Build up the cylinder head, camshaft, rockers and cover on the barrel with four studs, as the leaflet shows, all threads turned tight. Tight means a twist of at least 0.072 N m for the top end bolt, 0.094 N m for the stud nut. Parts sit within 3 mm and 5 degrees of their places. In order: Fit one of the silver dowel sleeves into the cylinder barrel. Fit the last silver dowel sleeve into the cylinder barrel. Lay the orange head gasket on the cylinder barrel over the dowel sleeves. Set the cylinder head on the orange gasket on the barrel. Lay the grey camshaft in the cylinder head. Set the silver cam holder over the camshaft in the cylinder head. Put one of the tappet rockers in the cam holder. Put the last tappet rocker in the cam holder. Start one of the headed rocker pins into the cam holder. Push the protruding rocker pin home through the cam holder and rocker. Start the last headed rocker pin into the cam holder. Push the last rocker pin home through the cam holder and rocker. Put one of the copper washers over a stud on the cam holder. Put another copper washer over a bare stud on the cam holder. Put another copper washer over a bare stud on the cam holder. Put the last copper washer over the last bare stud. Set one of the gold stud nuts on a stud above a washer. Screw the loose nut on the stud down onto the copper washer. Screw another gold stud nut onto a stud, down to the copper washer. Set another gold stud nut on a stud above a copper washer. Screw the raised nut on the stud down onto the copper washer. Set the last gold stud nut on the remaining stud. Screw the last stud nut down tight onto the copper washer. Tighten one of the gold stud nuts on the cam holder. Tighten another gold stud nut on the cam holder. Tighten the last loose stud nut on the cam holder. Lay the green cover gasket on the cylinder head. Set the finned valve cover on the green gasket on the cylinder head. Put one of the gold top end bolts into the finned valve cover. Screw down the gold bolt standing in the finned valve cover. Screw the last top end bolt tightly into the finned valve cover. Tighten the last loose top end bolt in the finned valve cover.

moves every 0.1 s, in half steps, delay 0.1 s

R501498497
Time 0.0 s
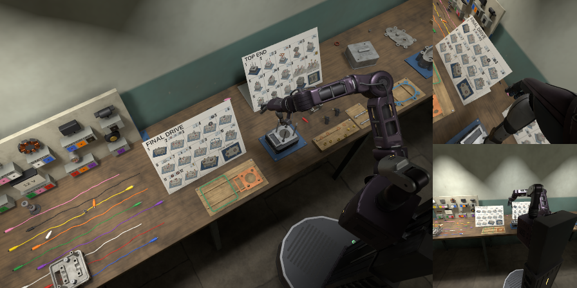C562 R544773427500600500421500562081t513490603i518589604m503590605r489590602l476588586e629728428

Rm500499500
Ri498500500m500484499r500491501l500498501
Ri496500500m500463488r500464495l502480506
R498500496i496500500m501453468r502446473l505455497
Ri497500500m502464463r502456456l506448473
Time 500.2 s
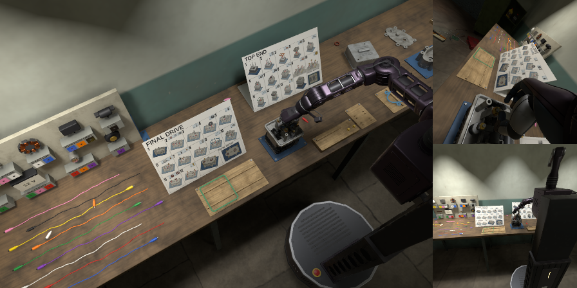C562 R563802432500600501401500483010t514524590i515555592m505536562r492534555l482533550e648739452

R498502496
hold
hold
hold
R500506500500480500500
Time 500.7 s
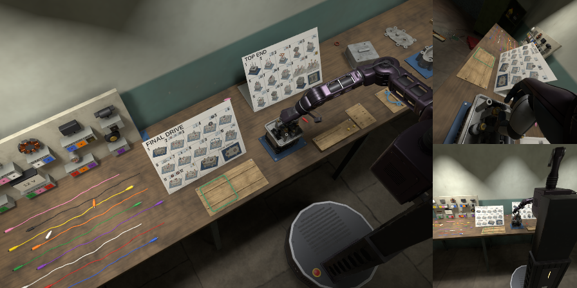C562 R563802432500600501401500483010t514524590i515555592m505536562r492534555l482533550e648739452

R500516500500464500500
R500522500498470501500
R499524498498484501500
R501516497500494500500
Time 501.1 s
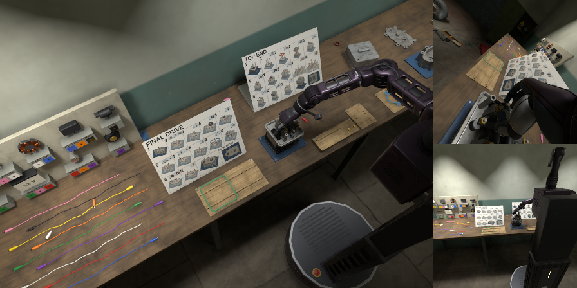C562 R563806432500600499406499465010t514524590i515555592m505536562r492534555l482533550e647742451

R500506496
hold
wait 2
Rt500505500i500494499
hold
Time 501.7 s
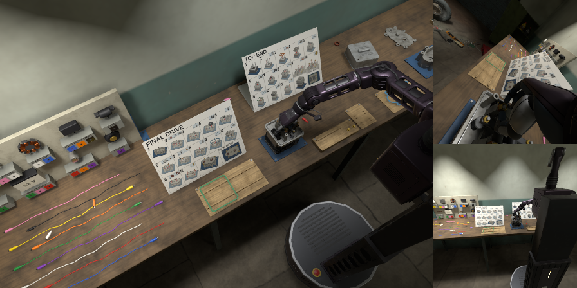C562 R563807432500600500407500464010t514524590i515555592m505536562r492534555l482533550e647744450

Ri500495500
Ri500499500
Rt501500499i501496498
Rt501507495i502490494m500500498r500500498l500500498
Rt502514492i503484490m500500497l501500498
Rt502515492i504484490r500500497
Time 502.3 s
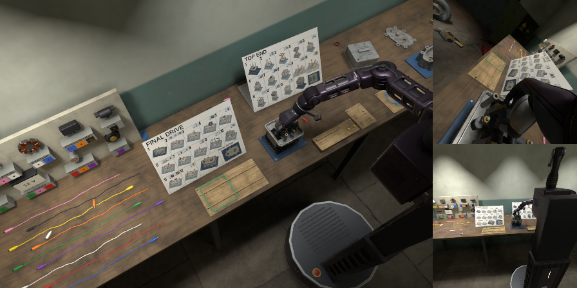C562 R563807432500600500407500464003t515528590i515550591m505536562r492534555l482533550e647744450

R502498499500506500500t502516491i504483489m500500497l501500498
R502498499502520499500t502517491r500500498
R502500499502530499500i504482489m500500497r500500498l500500498
R502500499500532500500r500500498l500500498
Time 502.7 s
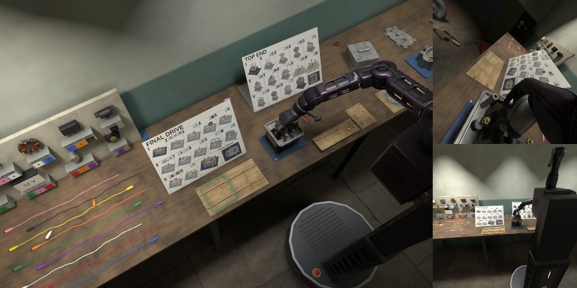C562 R563807432500600500405500470002t514528590i515550592m505536558r492534552l482533547e647743451

R504500498500532500500
R504500498500532500500i504482488m500500497r500500498l500501498
R504500498500532500500
R504500498500534500500e501512497
